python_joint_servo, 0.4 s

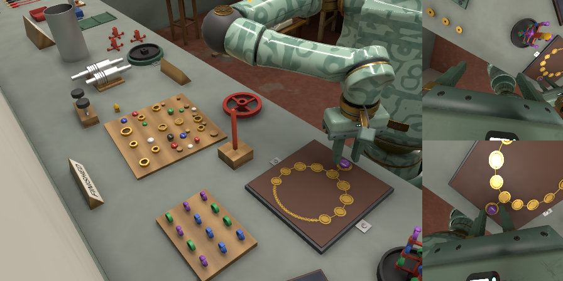R joints 99 25 -96 123 117 -103 91, 365 -57 906, 0 0 -100, 64 -77 0, 30. L joints 121 51 -90 108 153 -127 104, 457 243 1087, 0 0 -100, 0 -100 0, 110. Torso joints 274. Base. Camera 944 49 1450, -58 -47 -66, -57 82 -8
right.servo_j([1.728, 0.428, -1.682, 2.149, 2.044, -1.789, 1.592])
right.gripper.move(0.030)
left.servo_j([2.107, 0.896, -1.563, 1.886, 2.664, -2.215, 1.809])
left.gripper.move(0.110)
torso.move(0.274)
base.move(0.000, 0.000, 0.000)

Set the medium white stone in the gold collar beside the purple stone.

right.servo_j([1.802, 0.691, -1.631, 2.300, 2.167, -1.848, 1.492])
left.servo_j([2.105, 0.896, -1.563, 1.886, 2.662, -2.214, 1.808])
